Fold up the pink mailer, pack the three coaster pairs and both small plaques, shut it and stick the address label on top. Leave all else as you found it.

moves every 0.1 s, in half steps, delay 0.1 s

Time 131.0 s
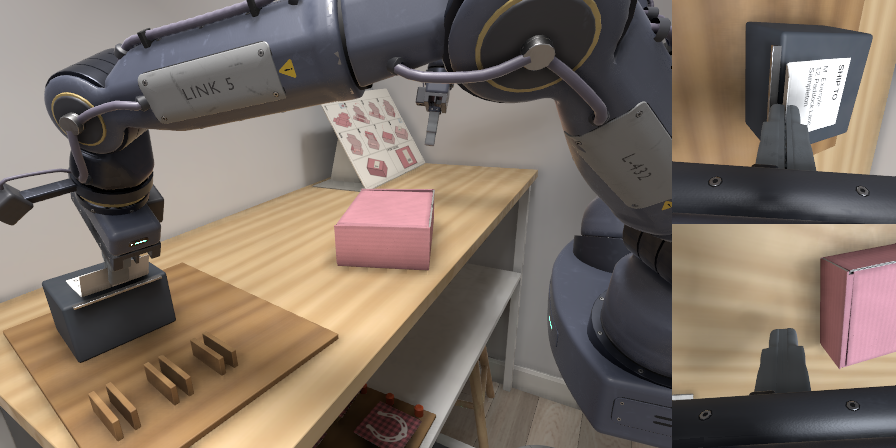C520 R548543490480595477475473407000e629468471 L429555364463585538440447560000e526495320

hold
hold
hold
hold
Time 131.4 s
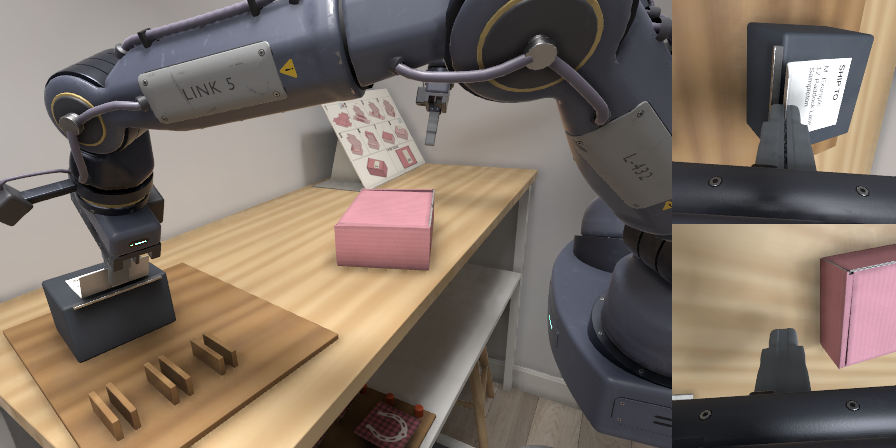C520 R548543489480595477475473407000e629468471 L429556364463585538440447560000e526495320

L493456507
L485418517
R503500501 L485398525
L492406527
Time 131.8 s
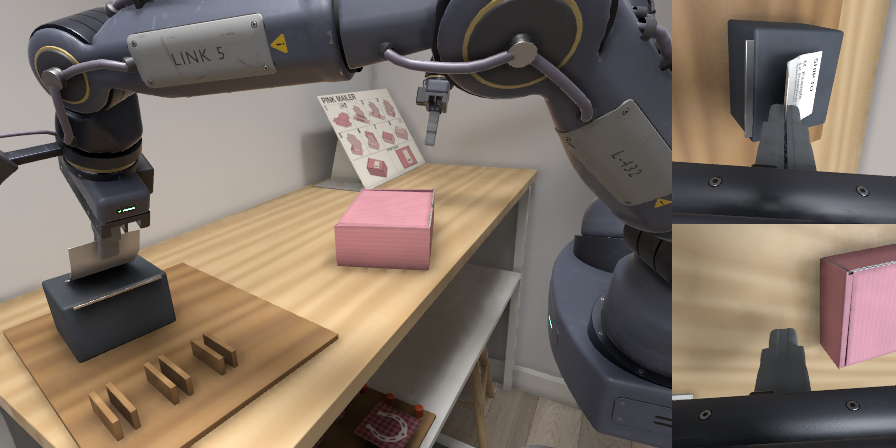C520 R548543489480595477475473407000e629468470 L427542367463585538440447560000e524494325

L516424537498496501500
L543444553499490503500
L568468560501486502500
L579486562500484500500
